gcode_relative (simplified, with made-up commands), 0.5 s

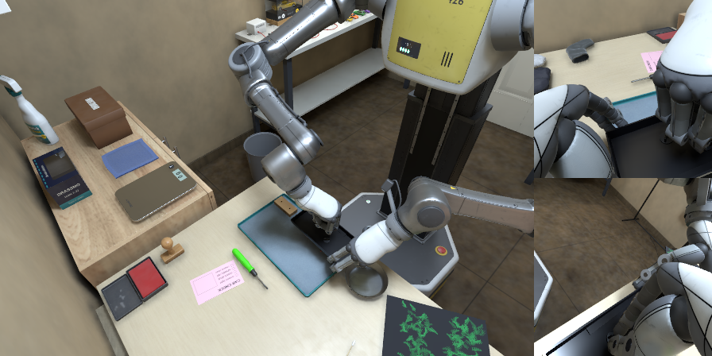R 511 34 68, -4 -7 -100, -42 90 -5, 0, tips 17 42 134, 17 60 135, 6 47 79, -11 44 70. L 521 127 59, -4 -46 -89, -100 0 4, 82, tips 11 -2 134, 26 -100 135, 7 -100 135, -11 -47 60. Base. Camera 919 392 777, -40 -59 -70, -77 63 -8

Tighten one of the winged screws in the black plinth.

T1 G91 G1 X0.3 Y-1.3 Z0.3 A0.4 B-4.0 C-58.2 S0.4
T1 M100 (thumb) -0.4 2.7 -0.9
T1 M100 (index) 0.4 -2.1 -0.7
T1 M100 (middle) 0.7 0.2 -3.6
T1 M100 (ring) 0.0 0.6 -4.5
T2 G91 G1 X-0.1 Y-0.4 Z0.1 A0.0 B0.0 C0.0 S67.2
